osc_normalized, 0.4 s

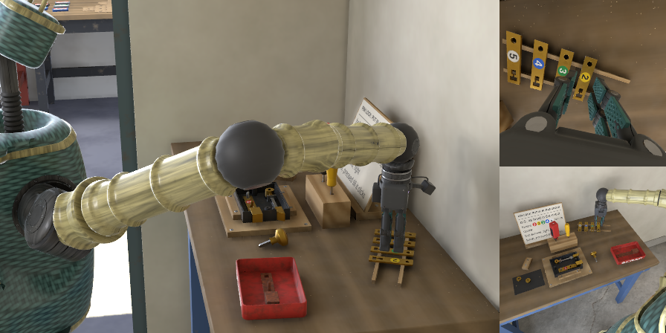R 725 -507 64, 1 0 -100, -71 -70 -1, 32. Base. Camera -382 -1690 852, 49 79 -36, 85 -53 0

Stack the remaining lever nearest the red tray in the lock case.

[-0.004, -0.005, -0.081, 0.007, 0.006, -0.023, 0.43, 0.000, 0.000, 0.000]
